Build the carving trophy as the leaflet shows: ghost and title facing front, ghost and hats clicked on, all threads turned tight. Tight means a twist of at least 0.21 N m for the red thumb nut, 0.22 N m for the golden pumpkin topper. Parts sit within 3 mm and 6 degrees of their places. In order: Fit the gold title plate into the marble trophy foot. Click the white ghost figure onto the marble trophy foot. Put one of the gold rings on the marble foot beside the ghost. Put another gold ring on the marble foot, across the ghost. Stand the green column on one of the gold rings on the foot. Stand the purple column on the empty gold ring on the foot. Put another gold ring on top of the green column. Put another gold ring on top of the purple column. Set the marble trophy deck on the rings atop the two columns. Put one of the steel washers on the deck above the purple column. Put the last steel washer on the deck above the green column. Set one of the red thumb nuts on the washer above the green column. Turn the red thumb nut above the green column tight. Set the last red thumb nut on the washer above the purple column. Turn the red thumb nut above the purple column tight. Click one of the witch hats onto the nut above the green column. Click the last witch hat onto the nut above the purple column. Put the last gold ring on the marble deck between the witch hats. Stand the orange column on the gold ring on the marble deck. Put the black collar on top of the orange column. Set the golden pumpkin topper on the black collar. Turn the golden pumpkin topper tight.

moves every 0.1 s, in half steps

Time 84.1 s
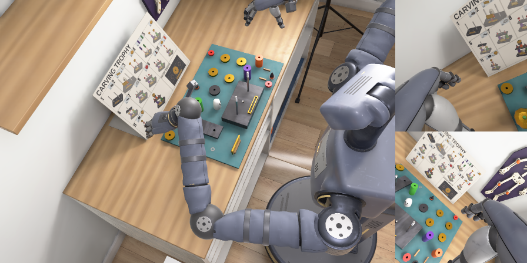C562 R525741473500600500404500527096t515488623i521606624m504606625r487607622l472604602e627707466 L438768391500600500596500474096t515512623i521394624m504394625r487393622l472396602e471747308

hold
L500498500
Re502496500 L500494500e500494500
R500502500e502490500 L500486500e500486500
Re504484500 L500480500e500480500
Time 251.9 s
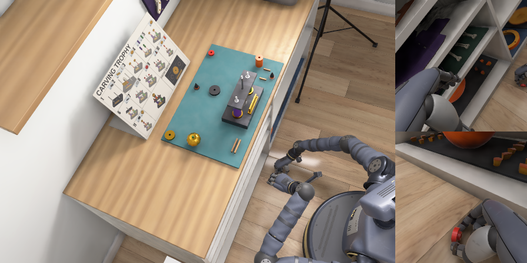C562 R553999434498580440400500502011t515529624i515565626m507544564r490543556l478542552e631935441 L542903380500600500564500423096t515512623i521394624m504394625r487393622l472396602e514879297

Rt500502500i500498500
Rt500499500i500501500
Rt500498500i500502500
Rt500496500i500503500
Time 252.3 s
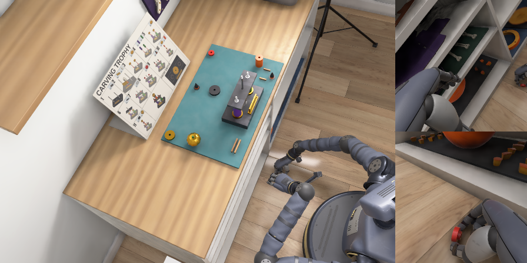C562 R553999434498580440400500502013t515528624i515567626m507545564r490543556l478542552e631935441 L542903380500600500564500423096t515512623i521394624m504394625r487393622l472396602e514879297

Rt500495500i500504500
Rt500490500i500509499m500501503r500499502l500500502
Rt500490500i500509499m500500506r501497504l501498505
Rt500491500m500500506r500498506l500499503
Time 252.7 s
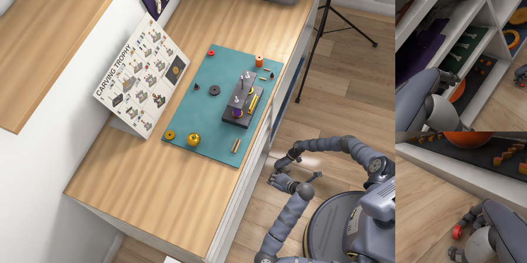C562 R553999434498580440400500502026t515519624i515576625m507545568r490541559l478540555e631935441 L542903380500600500564500423096t515512623i521394624m504394625r487393622l472396602e514879297

Rt500494500i500501500m500500505r500499503l501497504
Rt499496500i500498500m500499505r500500502l501499504
Rt499498500r500500502l501499503
Rt499499500
Rt499500500r500500502l500500501
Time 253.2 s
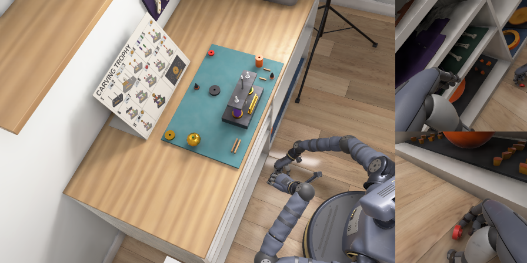C562 R553999434498580440400500502029t515515624i515575625m506544574r490540564l479539559e631935441 L542903380500600500564500423096t515512623i521394624m504394625r487393622l472396602e514879297

Rt499501500r500500502
Rt499502500r500500502
hold
Rt499503500r500500501e505512490
Re509520483
Rt500503500e508520481
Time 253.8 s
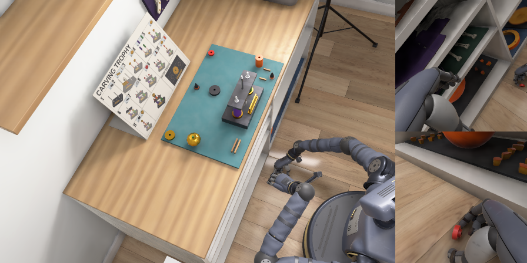C562 R553999434498580440400500502027t515517624i515575625m506544574r490540566l479539559e632937439 L542903380500600500564500423096t515512623i521394624m504394625r487393622l472396602e514879297

Re506520480
Rt500503500e506520478
Rt500501500e504520478
R498500498504500500500t500500501i500501500
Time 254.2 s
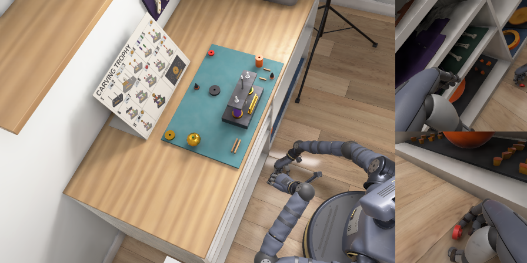C562 R553999434499580440400500502025t515519624i515575625m506544574r490540566l479539559e634941434 L542903380500600500564500423096t515512623i521394624m504394625r487393622l472396602e514879297

R492496495512500499500e514508495
R490494493520500500500e526502502
R492494493526500500500e533494513
R498494496532500498500t500500499
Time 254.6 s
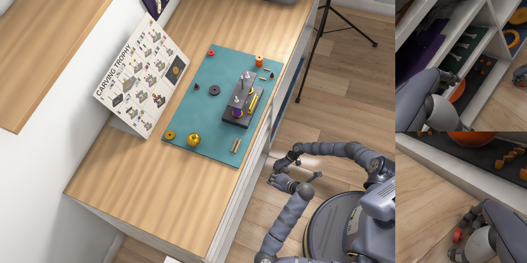C562 R552999433499587451400500502026t515519625i515575625m506544574r490540566l479539559e639941435 L542903380500600500564500423096t515512623i521394624m504394625r487393622l472396602e514879297

R500494494534500499500
R500496494532498500500
R501498492532498500500
R500498494532500500500
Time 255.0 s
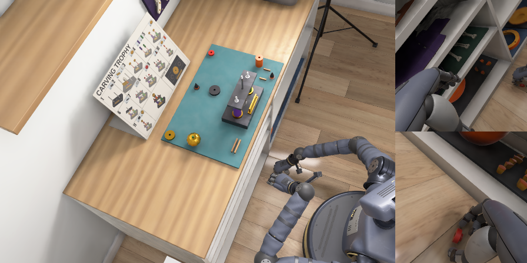C562 R552999433500597474400500502026t515519624i515575625m506544574r490540566l479539559e644937440 L542903380500600500564500423096t515512623i521394624m504394625r487393622l472396602e514879297

R501496492532500500500
R501498492532500498500
R498498494534500499500
R498500496534500501500
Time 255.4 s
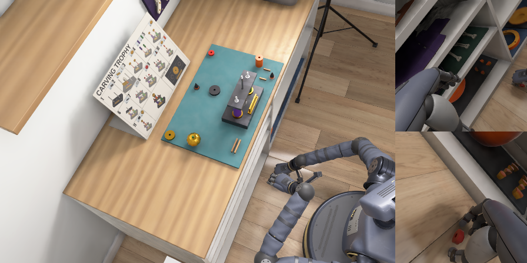C562 R552999432500600497400500501026t515519624i515575625m506544574r490540566l479539559e647939437 L542903380500600500564500423096t515512623i521394624m504394625r487393622l472396602e514879297

R500500496534500501500
R500500496534500499500
R498500496534498499500
R498502496534498501500
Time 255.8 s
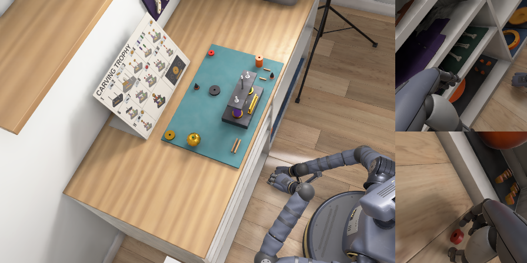C562 R552999432501598522400500501026t515519624i515575625m506544574r490540566l479539559e649946429 L542903380500600500564500423096t515512623i521394624m504394625r487393622l472396602e514879297

R500502494534500501500
R500502494534500501500
R500502494534500499500
R500504494534500499500
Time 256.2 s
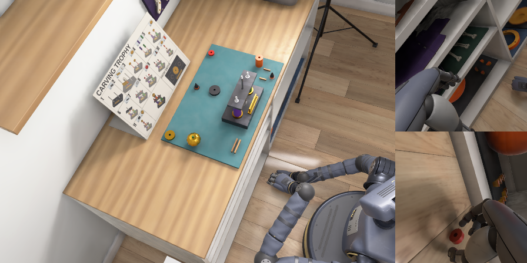C562 R552999432501589545400500501026t515519624i515576625m506544574r490540566l479539559e650952419 L542903380500600500564500423096t515512623i521394624m504394625r487393622l472396602e514879297

R500504496534498501500
R498502496534498501500
R500504496534500499500
R500506494534500501500
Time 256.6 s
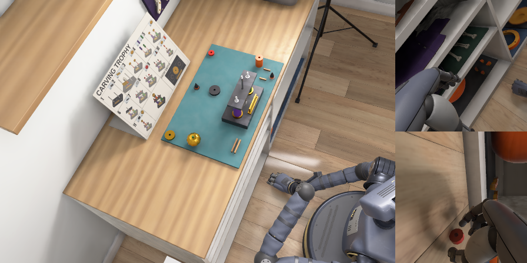C562 R552999431501576565400500501026t515519624i515576625m506544574r490540566l479539559e649955410 L542903380500600500564500423096t515512623i521394624m504394625r487393622l472396602e514879297

R500506496534500501500e486510473
R500506496530500500500
R498504498524500500500e483504491
R500502498516498499500
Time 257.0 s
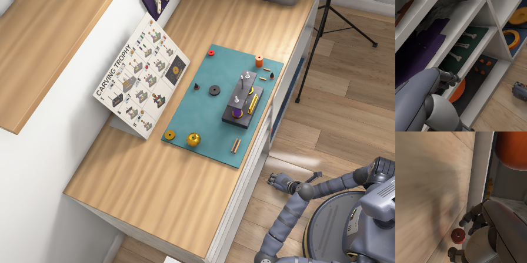C562 R552999431500560580400500501026t515519624i515576625m506544574r490540566l479539559e646957405 L542903380500600500564500423096t515512623i521394624m504394625r487393622l472396602e514879297

hold
R500500498502500500500
hold
hold
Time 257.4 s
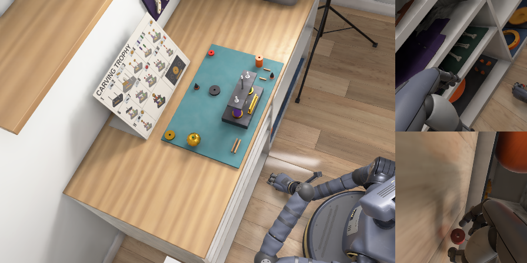C562 R552999431500557582400500500026t515519624i515576625m506544574r490540566l479539559e645957405 L542903380500600500564500423096t515512623i521394624m504394625r487393622l472396602e514879297

R500500502
Rt500504500i500497500
Rt500511500i500489500
Rt500511500
Rt500501500i500498500
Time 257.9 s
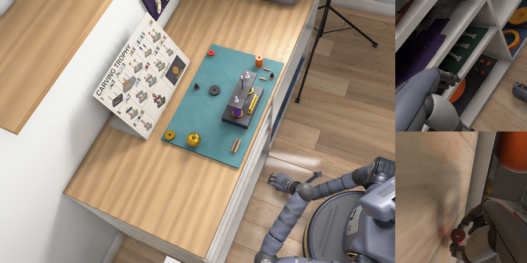C562 R552999431500557582400500500013t515528624i515567625m507544574r490540566l479539559e645957405 L542903380500600500564500423096t515512623i521394624m504394625r487393622l472396602e514879297

Rt500505499i500495499m500500499r500500499l500500499
Rt501511497i502489497m500500497r500500497l501500498
Rt501517495i502483495l501500497
Rm500500497r500500497
Rt501515496m500500497r500500497l501500497
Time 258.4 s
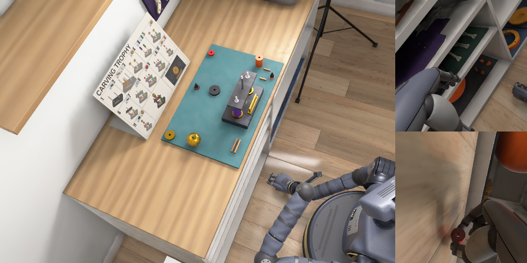C562 R552999431500557582400500500010t515529623i515565625m507544571r490540563l479539557e645957405 L542903380500600500564500423096t515512623i521394624m504394625r487393622l472396602e514879297

Rm500500497r500500497
Rm500500497r500500497l500501498
Rm500500497r500500497l500500498
R500496500
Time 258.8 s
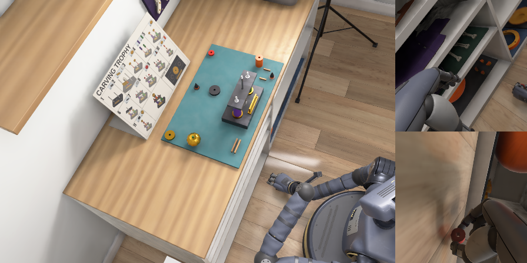C562 R552999431500557582400500500010t515529624i515565625m507544567r490540559l479540554e645957405 L542903380500600500564500423096t515512623i521394624m504394625r487393622l472396602e514879297

R500494500498500500500m500500497r500501498l500501498
R502492502492500499500
R502490502484500501500
R502490504476500500500m500501498r499501499l500501499
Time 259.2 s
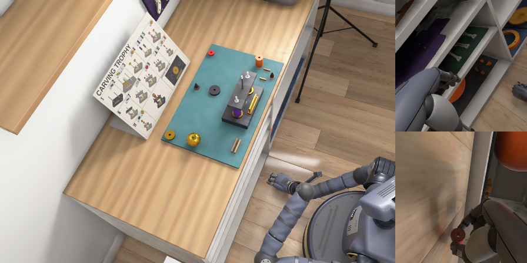C562 R552999431500562578400500500010t515529624i515565625m507544564r491541558l479540552e647957407 L542903380500600500564500423096t515512623i521394624m504394625r487393622l472396602e514879297

R502490504468500500500
R502488504466500499500
R502488504466500499500r500501499l500501499
R502490506464500499500
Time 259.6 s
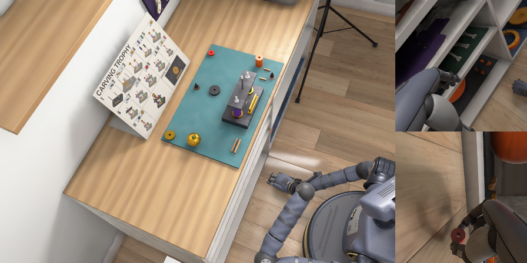C562 R552999431500579561400500500010t515529624i515565625m507545563r490542557l478541551e651954413 L542903380500600500564500423096t515512623i521394624m504394625r487393622l472396602e514879297

R502492506464500501500
R502492506466500501500
R502492506466500499500
R502494506464500499500e498468554
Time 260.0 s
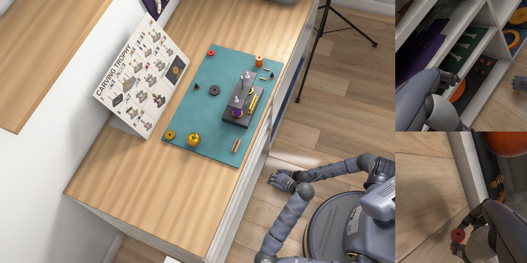C562 R553999432500592539400500500010t515529624i515565625m507545563r490542556l478542551e652950423 L542903380500600500564500423096t515512623i521394624m504394625r487393622l472396602e514879297

R504494506464500499500
R504494506464500499500
R504496506464500499500
R504498506464500499500
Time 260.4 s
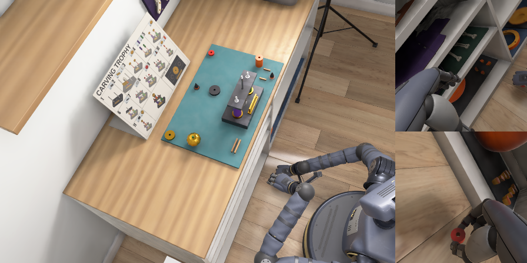C562 R553999432500599514400501500010t515529624i515565625m507545563r490542556l478542551e651942433 L542903380500600500564500423096t515512623i521394624m504394625r487393622l472396602e514879297

R502498506464500501500
R502498506464500501500
R504500506464500499500
R504500506464502499500
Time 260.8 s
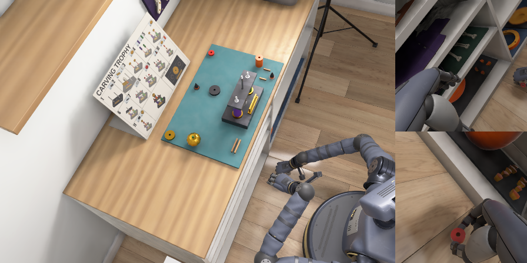C562 R554999433500599488400500499010t515529624i515565625m507545563r490542556l478542551e648935442 L542903380500600500564500423096t515512623i521394624m504394625r487393622l472396602e514879297

R502502506464502499500
R502502506464500499500
R500502506464500499500
R500504504464500501500
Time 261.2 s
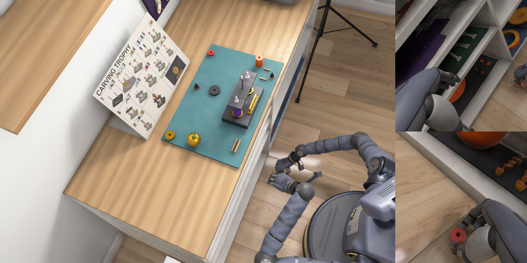C562 R554999433501593463400501500010t515529624i515565625m507545563r490542556l478542551e644934443 L542903380500600500564500423096t515512623i521394624m504394625r487393622l472396602e514879297

R500506502466500501500
R502506502472500500500
R500506504478500500500
R500504502488500501500
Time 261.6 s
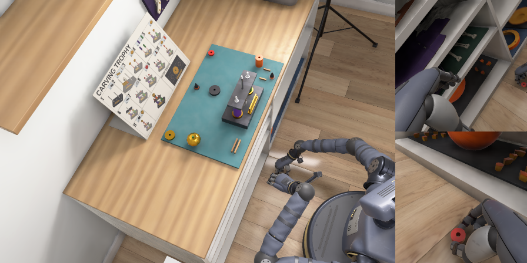C562 R554999433500583444400500500010t515529624i515565625m507545563r490542556l478542551e639939438 L542903380500600500564500423096t515512623i521394624m504394625r487393622l472396602e514879297

hold
hold
hold
R500512500
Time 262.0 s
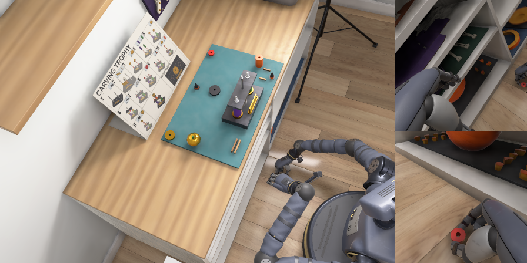C562 R554999433500582443400500500010t515529624i515565625m507545563r490542556l478542551e638939437 L542903380500600500564500423096t515512623i521394624m504394625r487393622l472396602e514879297

R500522500
R500522500
R500514502
hold
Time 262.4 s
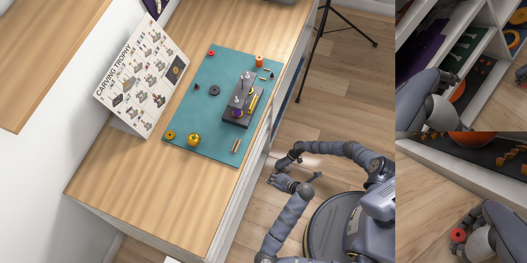C562 R554999434500582443400500500011t516529624i515565625m507545563r490542556l478542551e635941435 L542903380500600500564500423096t515512623i521394624m504394625r487393622l472396602e514879297

R500506498t500511497i502489497r500501500
Rt499504499i500496499
Rt499500500i500501500r500499500
Rt499498500i500503500r500499500
Rt499497500i500504500
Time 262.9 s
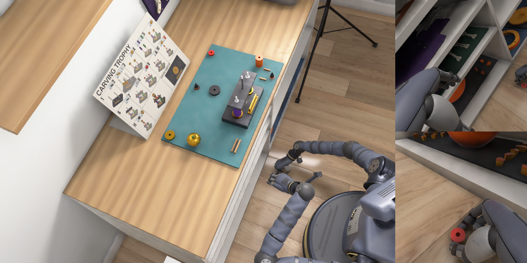C562 R554999434500582443400500500013t516528624i515566625m507545563r490542556l478542551e635941435 L542903380500600500564500423096t515512623i521394624m504394625r487393622l472396602e514879297

Rt499495500i500505500
Rt499492501i500507501m500499505r500500503l500498504
Rt498491501i499508501m500498507r500499503l500499503
Rt498490501i500508501m499499509r500499507l501498506
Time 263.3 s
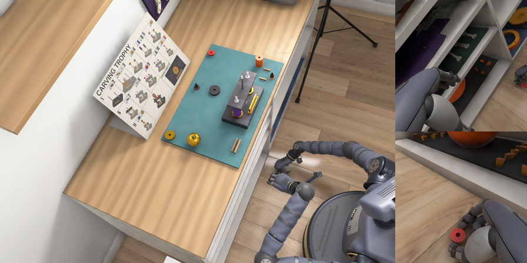C562 R554999433500582443400500500018t517524624i515571625m507543568r490541559l478541554e635941435 L542903380500600500564500423096t515512623i521394624m504394625r487393622l472396602e514879297

Rt497490501i499508501
Ri499507501m500501504l500500503
Rt497492501r500500502l500500502
Rt497492500r500500502l500500502
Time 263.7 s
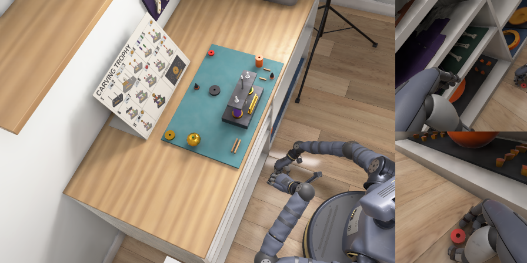C562 R554999433499582443400499500024t516521624i515576626m507544573r490541564l478540558e635941435 L542903380500600500564500423096t515512623i521394624m504394625r487393622l472396602e514879297

Rm500500501l501499502
Rt496493500r500500502
Rt498502500i500497500
R504504498t500511499i501490498m500500498r500500499l500500499
R504500498t500517497i502483496m500500497r500500497l500500497
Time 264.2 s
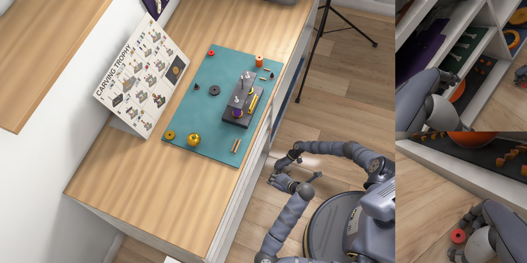C562 R554999433500582443400500500024t516519624i515573625m506544574r490541566l479539559e635941435 L542903380500600500564500423096t515512623i521394624m504394625r487393622l472396602e514879297

R504494498508498499500t501519496i502483496m500500497l501500497
R502486500516498499500t499491501i499510502m500500502r500500501l500500501
R500478498524496500500t499477501i499524501m500500502l500500502
R500476496528494500500t499468500i499531500e531468534
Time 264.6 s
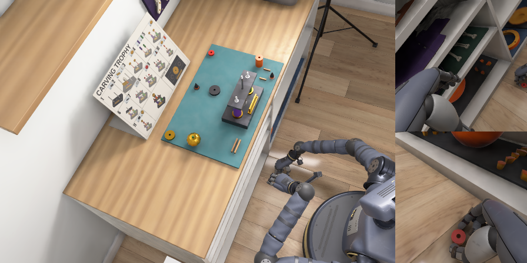C562 R554999433501588452400501498024t515520624i515575626m507544573r490540565l479539559e640939438 L542903380500600500564500423096t515512623i521394624m504394625r487393622l472396602e514879297

R500474494530494502500t500482500i500517500m500500501r500500501l500500501e525462538
R500474494532494502500t500495500i500504500e519462536
R500476494532494502500i500496500
R500478494532494502500t500503500i500497500
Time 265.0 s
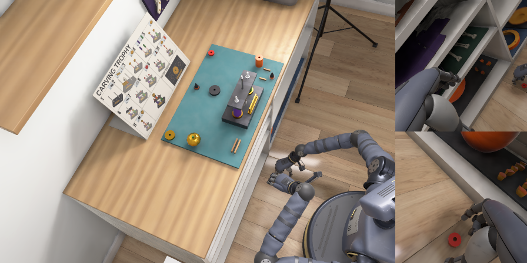C562 R554999433502596474400500494049t515503624i515591625m507544574r490540566l479539559e645931446 L542903380500600500564500423096t515512623i521394624m504394625r487393622l472396602e514879297

R500480494532494502500
R500482494530494502500
R500488496526494502500
R500492498520496502500
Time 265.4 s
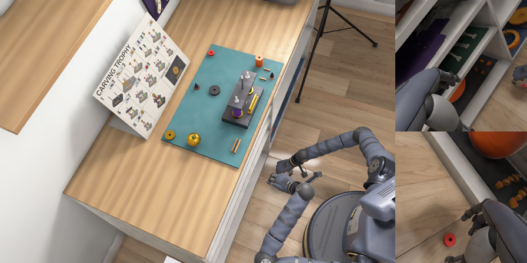C562 R555999433501600495401500489047t515504624i515590625m507544574r490540566l479539559e648928447 L542903380500600500564500423096t515512623i521394624m504394625r487393622l472396602e514879297

R500496500512498501500
hold
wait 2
Rt500499500m500500501
Rt500496501i502505501m499501512
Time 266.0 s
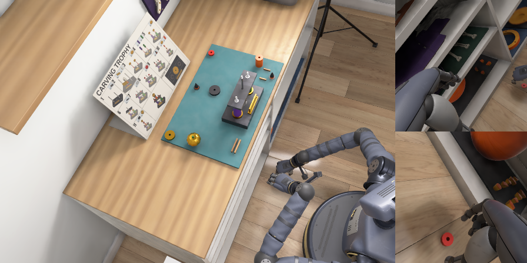C562 R555999433500600500401500488047t515504624i515590625m507544574r490540566l479539559e648929447 L542903380500600500564500423096t515512623i521394624m504394625r487393622l472396602e514879297

Rt500490500i505511500m498514535
Rt500486499i506513499m499537546
Rt500488498i507510499m501557537
Ri504506499m502543518
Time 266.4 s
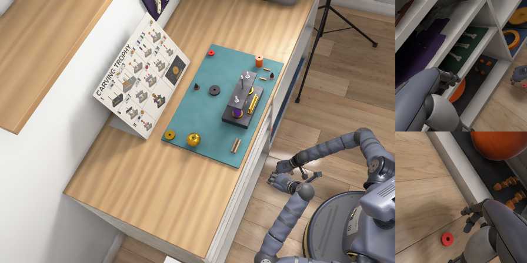C562 R555999433500600500401500488084t515491624i521603625m505577622r490540566l479539559e648929447 L542903380500600500564500423096t515512623i521394624m504394625r487393622l472396602e514879297

Rm501527502
Rm500512499
hold
Rm500504500
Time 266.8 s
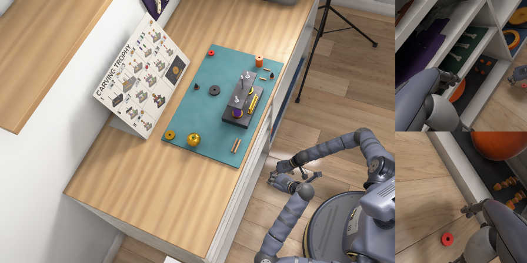C562 R554999433500600500401500488096t515488623i523606624m506605625r490540566l479539559e648929447 L542903380500600500564500423096t515512623i521394624m504394625r487393622l472396602e514879297

hold
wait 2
R500502500t500514501i500492501m500491500
R500504500t500517501i500488501m500488500
R500506498t500516501i500487500m500488500
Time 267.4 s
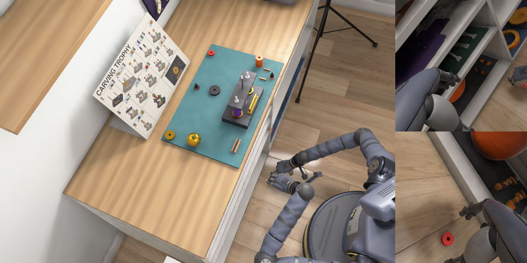C562 R554999433500600500401500488079t515502624i523596626m506597625r490540566l479539559e648929447 L542903380500600500564500423096t515512623i521394624m504394625r487393622l472396602e514879297

R500506500t500514500i500489500m500488500
R500506500t500514500i500488500m500488500
R500506500t500513500i500487500m500488500
R500506500t500505500i500488500m500488500
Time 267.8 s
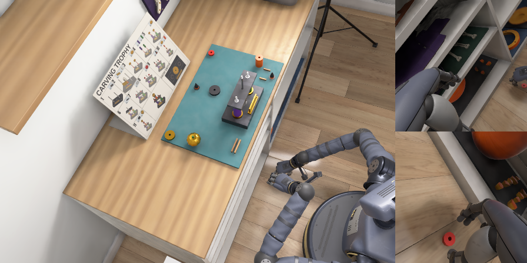C562 R554999433500600500401501488049t515517624i523581625m506582625r490540566l479539559e648930446 L542903380500600500564500423096t515512623i521394624m504394625r487393622l472396602e514879297

R500506500t500502500i500495500m500489500
R500504500t500502500i500495500m500495500
R500504500m500496500
R500506500t501500500i500499500m500499500
